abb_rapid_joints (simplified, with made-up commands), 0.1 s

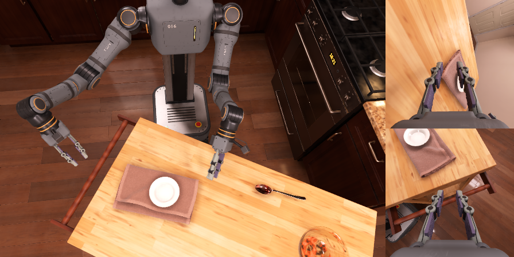R joints 56 42 68 60 -103 -42, 638 -424 1041, 49 39 -78, 62 -79 -1, 30. L joints 45 -12 85 9 -77 52, 736 60 1005, 74 -35 -57, 34 -53 77, 32. Torso joints 618. Camera 1002 -78 1948, -44 8 -90, 11 99 3
T_ROB_R: MoveAbsJ [56.3,41.7,68.5,60.5,-102.5,-41.7], v10, fine, tool0;
T_ROB_R: g_MoveTo 29.5;
T_ROB_L: MoveAbsJ [44.7,-12.1,84.7,8.8,-77.3,51.7], v10, fine, tool0;
T_ROB_L: g_MoveTo 32.5;
Set_torso [618.4];

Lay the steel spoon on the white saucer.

T_ROB_L: MoveAbsJ [45.6,-13.4,84.9,-4.9,-77.9,50.0], v600, fine, tool0;
T_ROB_L: g_MoveTo 36.3;
